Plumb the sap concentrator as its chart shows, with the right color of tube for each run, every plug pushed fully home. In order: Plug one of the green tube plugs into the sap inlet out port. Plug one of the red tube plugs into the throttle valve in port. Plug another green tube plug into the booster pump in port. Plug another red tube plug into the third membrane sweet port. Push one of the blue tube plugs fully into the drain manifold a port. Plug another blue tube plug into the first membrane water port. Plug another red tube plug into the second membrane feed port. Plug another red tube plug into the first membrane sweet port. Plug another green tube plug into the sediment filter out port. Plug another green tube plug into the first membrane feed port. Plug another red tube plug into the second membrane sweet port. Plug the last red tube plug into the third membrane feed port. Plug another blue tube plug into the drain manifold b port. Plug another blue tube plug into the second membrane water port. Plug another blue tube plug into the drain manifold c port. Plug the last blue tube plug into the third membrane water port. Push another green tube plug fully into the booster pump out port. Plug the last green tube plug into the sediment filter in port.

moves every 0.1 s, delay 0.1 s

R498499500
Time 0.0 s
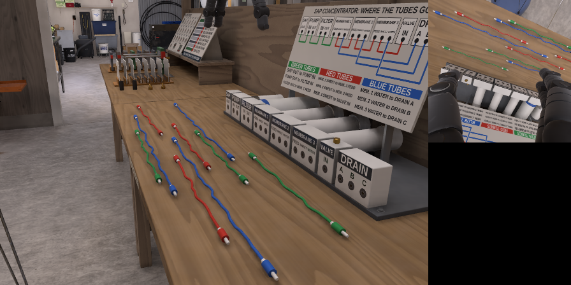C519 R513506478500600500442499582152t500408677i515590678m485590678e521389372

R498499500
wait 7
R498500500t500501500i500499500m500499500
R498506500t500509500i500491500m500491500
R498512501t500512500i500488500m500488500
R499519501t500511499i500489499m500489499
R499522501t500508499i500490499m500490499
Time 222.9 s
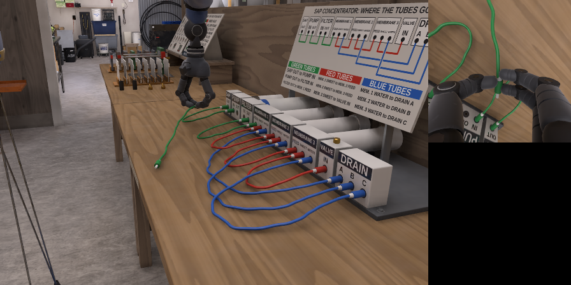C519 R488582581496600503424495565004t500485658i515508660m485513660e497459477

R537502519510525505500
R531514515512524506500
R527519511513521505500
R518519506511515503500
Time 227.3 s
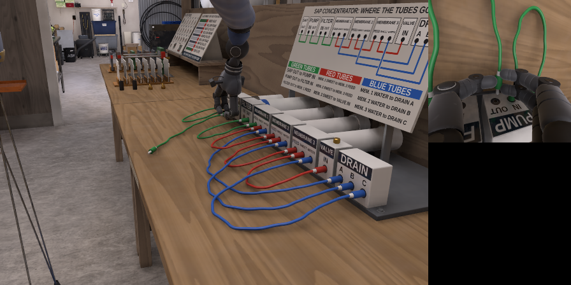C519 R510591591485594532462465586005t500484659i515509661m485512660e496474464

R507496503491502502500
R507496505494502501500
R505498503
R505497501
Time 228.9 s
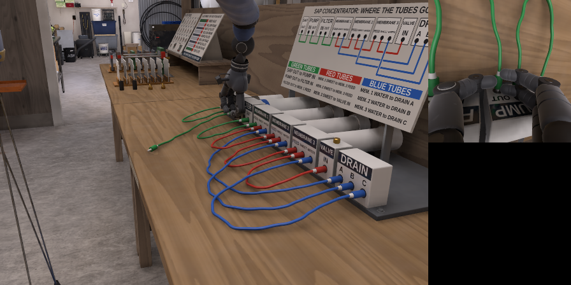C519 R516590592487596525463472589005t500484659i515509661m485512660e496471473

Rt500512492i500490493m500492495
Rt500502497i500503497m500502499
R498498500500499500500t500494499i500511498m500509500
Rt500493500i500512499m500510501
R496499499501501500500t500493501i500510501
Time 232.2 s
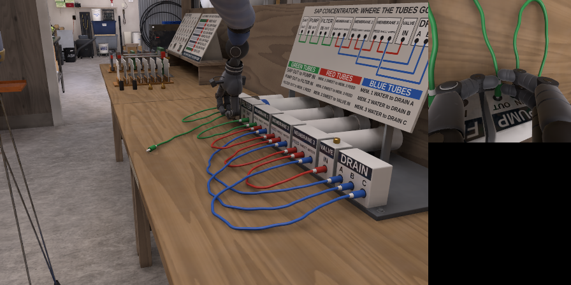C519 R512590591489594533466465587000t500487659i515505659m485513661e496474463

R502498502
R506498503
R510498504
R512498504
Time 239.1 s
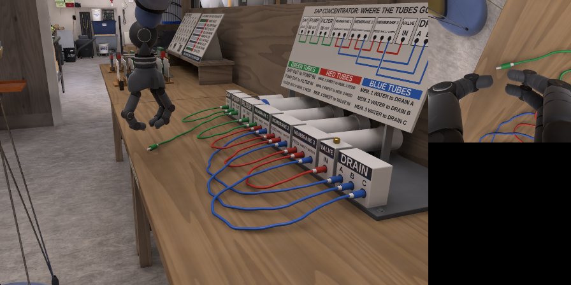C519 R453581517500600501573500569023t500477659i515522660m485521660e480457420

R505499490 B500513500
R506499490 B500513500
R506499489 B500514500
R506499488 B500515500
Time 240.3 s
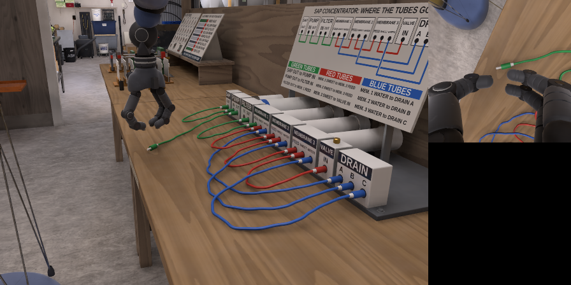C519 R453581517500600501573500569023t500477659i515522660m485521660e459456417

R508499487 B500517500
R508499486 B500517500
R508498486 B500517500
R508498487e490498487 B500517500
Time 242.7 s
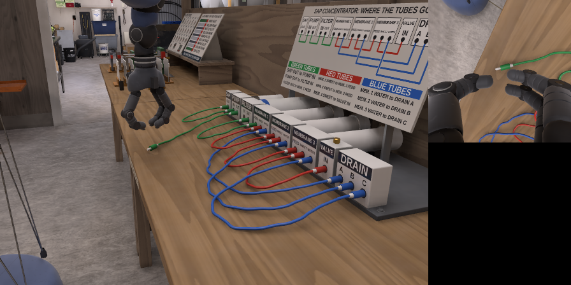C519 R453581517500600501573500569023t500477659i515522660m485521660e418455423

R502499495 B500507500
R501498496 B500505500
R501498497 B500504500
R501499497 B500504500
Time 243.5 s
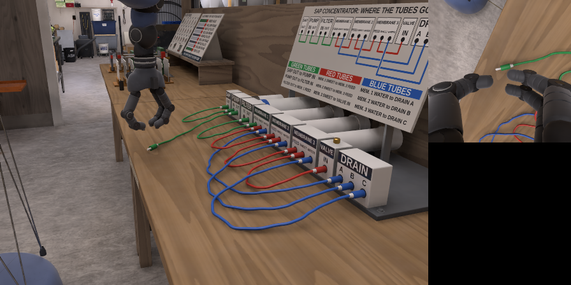C519 R453581517500600501573500569023t500477659i515522660m485521660e415456425

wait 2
R499498501500506500500
R500499501500512500500
R500500500500520500500
R501500501500528500500
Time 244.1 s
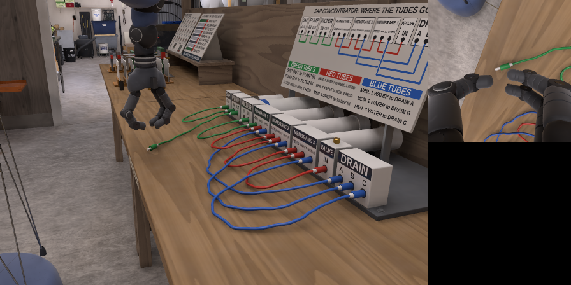C519 R453582517500600501581500559023t500477659i515522660m485521660e415456425

R501499501499534500500
R502499502499535500500
R501500501500533500500
R501500501500530499500
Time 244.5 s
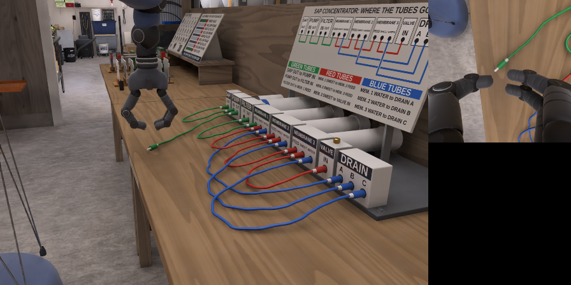C519 R455582518499600500599501512023t500477659i515522660m485521660e416456426

R501499501500522499500
R500498501500514500500
hold
R498499500500502500500
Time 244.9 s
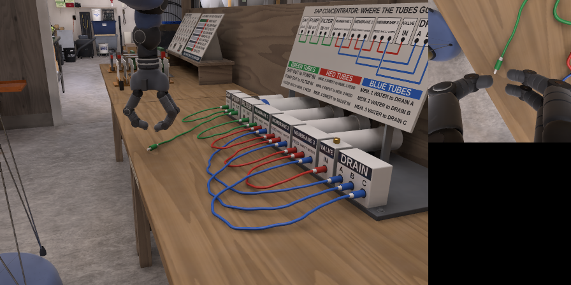C519 R455582518500600500598500482023t500477659i515522660m485521660e416457426

hold
hold
R500504504e505498504
R500512507
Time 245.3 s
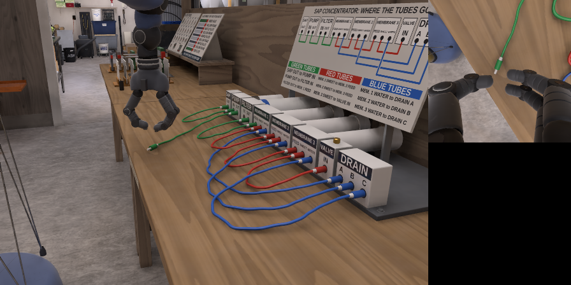C519 R455583518500600500598500481023t500477659i515522660m485521660e417456427

R502519511500501500500
R501525512500502500500
R500525510
R499522505500501499500
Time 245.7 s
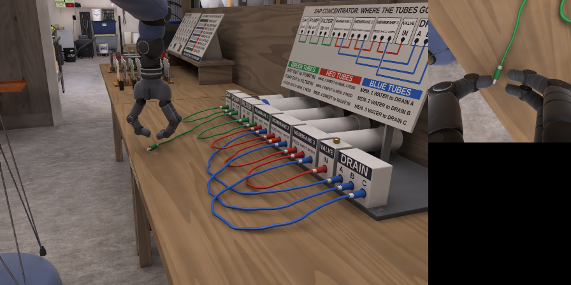C519 R456593522499600500598501479023t500477659i515522660m485521660e423459433

R498514502
R499507501
R498502500
R498500500
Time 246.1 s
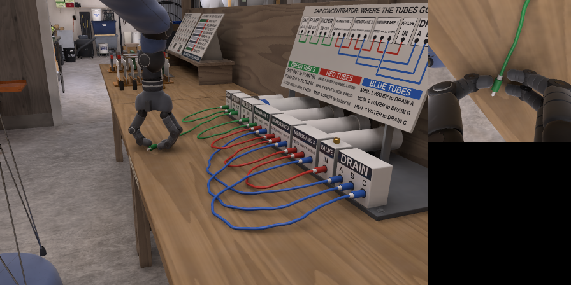C519 R456599523500600500598500479023t500477659i515522660m485521660e424460435

hold
hold
Rt500504500i500496500m500496500
Rt500505500i500495500m500495500
Rm500495500
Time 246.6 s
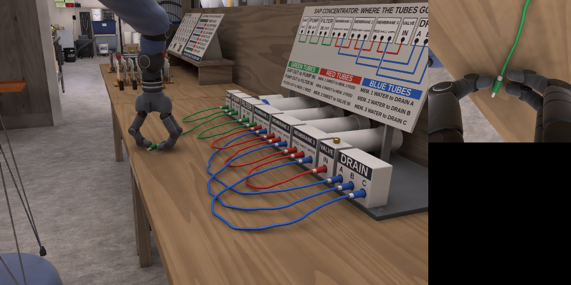C519 R456599523500600500598500479019t500479659i515520660m485520660e424460435

Rt500504500i500495500m500495500
Rt500503500i500495500m500495500
Rt500503500i500495500m500495500
Rt500498500i500495500m500501500
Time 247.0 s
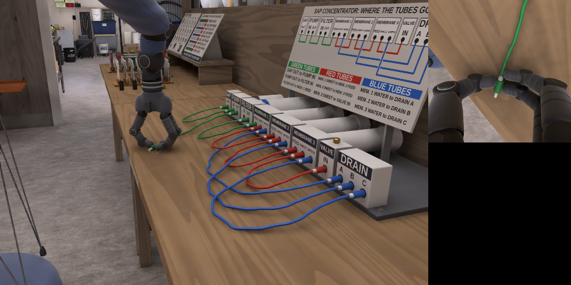C519 R456599523500600500598500479010t500483659i515515660m485514660e424460435

Ri500494500m500501500
Ri500494499
Ri500494499
Ri500494499
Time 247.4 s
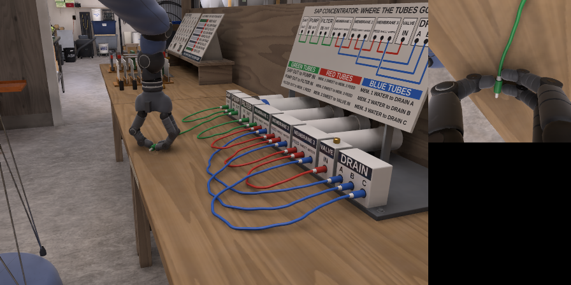C519 R456599523500600500598500479010t500480659i515510661m485515660e424460435

hold
Rt500508497i500495497m500495498
Rt500514493i500491494m500490495
R499497500t500519489i500487491m500486492
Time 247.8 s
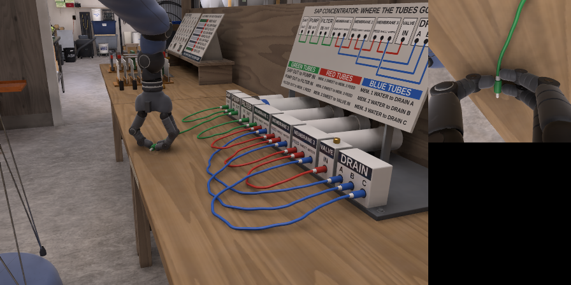C519 R456599523500600500598500479007t500481659i515508661m485514660e424460435

R499490500i500486491
R499482501
R498479500
R498481500m500486493
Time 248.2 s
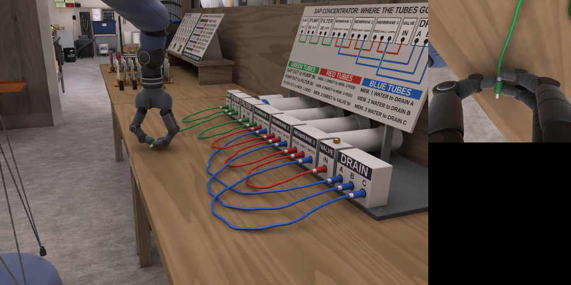C519 R456594523500600500598500479005t500484658i515509660m485513660e422459433

R499488501
hold
hold
hold
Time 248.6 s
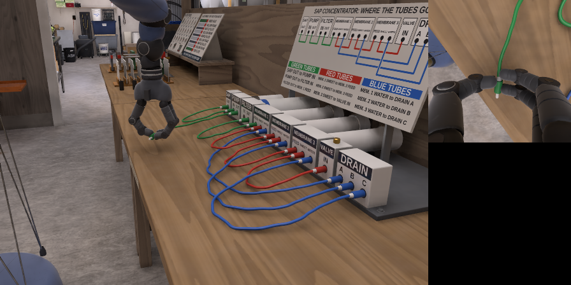C519 R457591523500600500598500479005t500484658i515509660m485513660e422458432

hold
hold
hold
R504492506500495500500e505495505
R512486512500490500500
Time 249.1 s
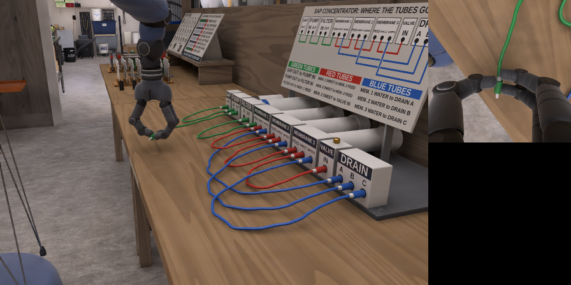C519 R457590524500600500598500482005t500484658i515509660m485513660e423457433

R521480520500482500500
R526479526500475500500
R528483529500471500500
R528489528500468500500e523494530
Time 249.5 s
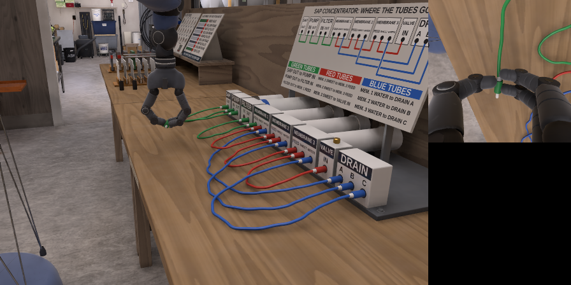C519 R469582535500600500599500517005t500484658i515509660m485513660e431455442

R528494527500466500500
R528497527500466500500
R527498527500466500500
R527498527500465499500e519496533
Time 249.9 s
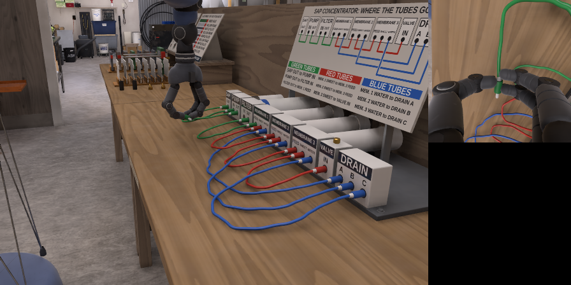C519 R482582547498600500577501564005t500484658i515509660m485513660e440453457

R527498526500465499500e518496533
R527498527500466500500e518496535
R528499527499466500500e518496540
R528499527497466500500e519496548
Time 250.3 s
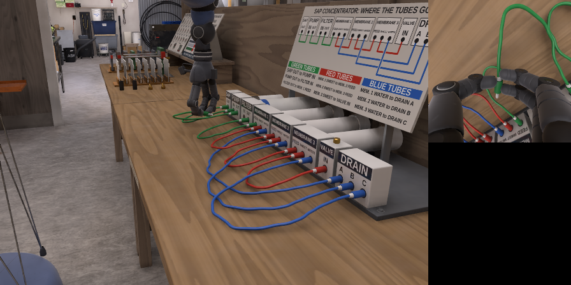C519 R494582559498600499533502594005t500484658i515509660m485513660e448451473

R529500528495467501500e519496556
R529503528493467501500e519495562
R528511524491469499500
R526515520490473498500
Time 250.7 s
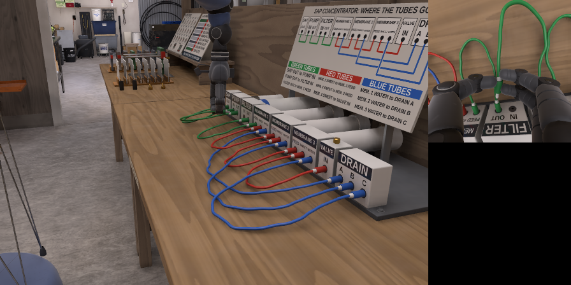C519 R508584570499599488484512598005t500484658i515509660m485513660e456448499

R517519512492481498500
R510515506495488498500
R503508501497494498500
hold
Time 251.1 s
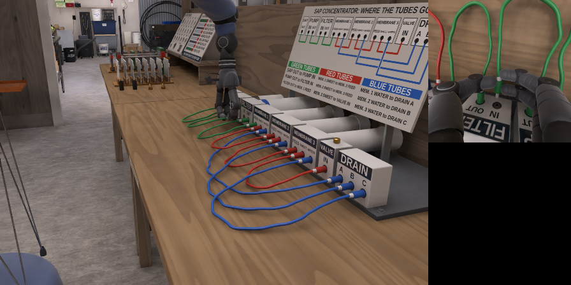C519 R514592573504598480464520591005t500484658i515509660m485513660e458451513

hold
hold
R499498501
hold
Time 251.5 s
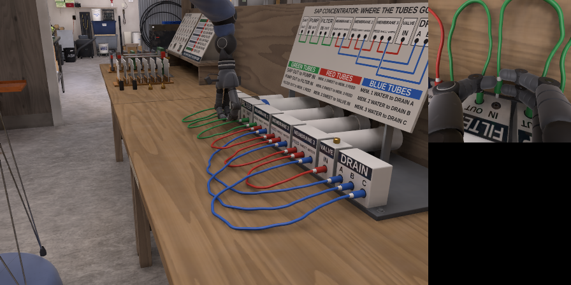C519 R514592574505598479464521591005t500484658i515509660m485513660e458451513

R499498500
hold
hold
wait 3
R504497502
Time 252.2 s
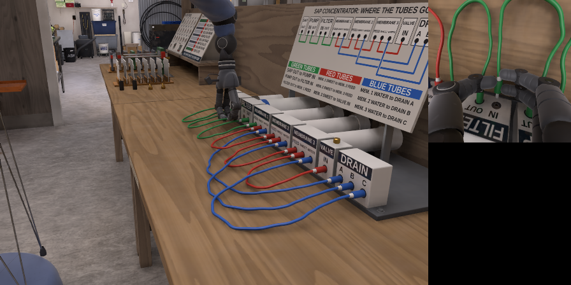C519 R514592573505598479464521591005t500484658i515509660m485513660e458451513

R509496503501500499500
R509496504
R507497502
R505498502
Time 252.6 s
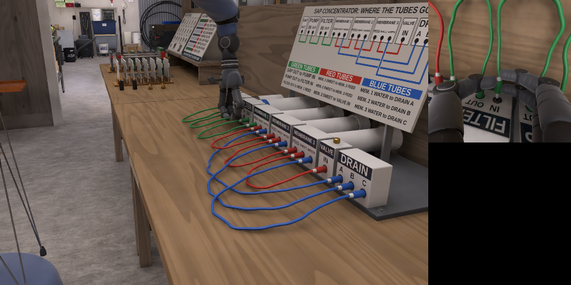C519 R518591575505598480464520591005t500484658i515509660m485513660e458452515

R505498502
R507498503
R509498503500500499500
R510498503
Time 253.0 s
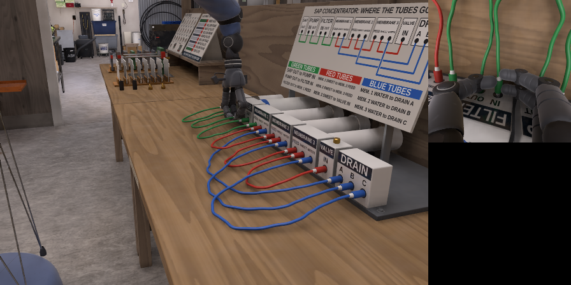C519 R520591576505598480464520591005t500484658i515509660m485513660e458453517

R511497503500499499500
R511497503
hold
R506498501e501501508
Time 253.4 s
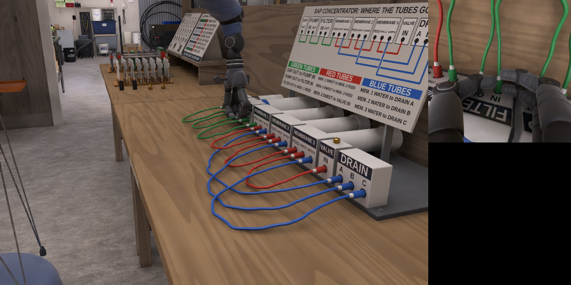C519 R522591576507598480463521590005t500484658i515509661m485513660e458453518

R503498500e500499506
R500498500
R498498499
R497498499
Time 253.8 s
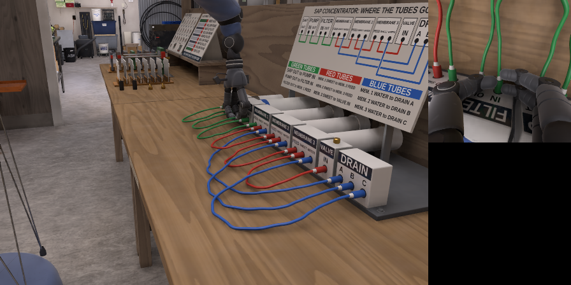C519 R522591576507598480463521591005t500484658i515509661m485513660e458452518

hold
hold
Rt500514492i500487492m500488493
R498498500500501500500t500506496i500497496m500496496
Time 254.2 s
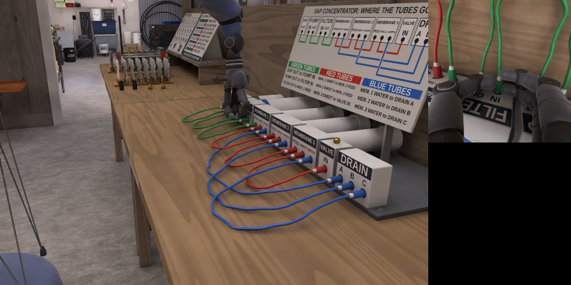C519 R522591576507598480463521591005t500484658i515509661m485513660e458451518

Rt500496501i500508499m500505499
R498498499500501500500t500493502i500512500m500508500
Rt500492502i500511500m500508500
R498497500500501500500t500493502i500507500m500507501
